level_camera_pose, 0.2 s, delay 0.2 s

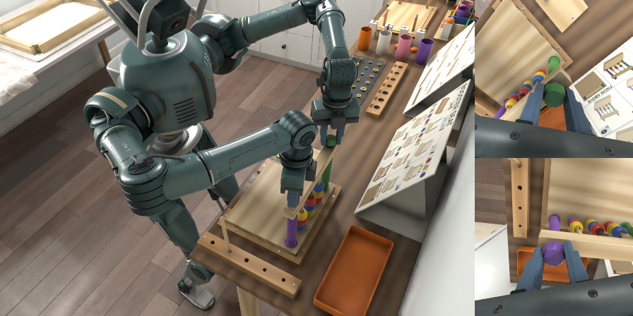R 79 708 555, -1 100 0, 23 0 97, 29. L 197 708 741, 0 100 1, 100 0 3, 29. Base. Camera 943, -5 72 70, 100 7 0
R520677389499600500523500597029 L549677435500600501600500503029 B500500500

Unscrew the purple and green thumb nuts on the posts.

R520677389499600500436499577019 L549677435500600501558500582018
